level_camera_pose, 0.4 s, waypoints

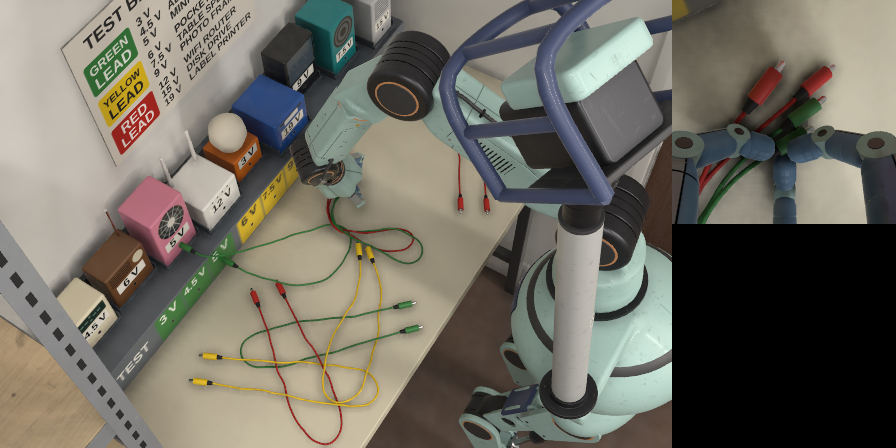R -74 1535 1060, 23 90 38, 97 -21 -9, 9, tips 0 -17 131, 11 5 130, -7 5 133. Base. Camera 1541, -6 84 53, 100 7 0
R481884515523590538597479491009t500500500i500500500m500500500 B500500500

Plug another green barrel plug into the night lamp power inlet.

R482883515523590537597479491000t500504498i494497498m507495494
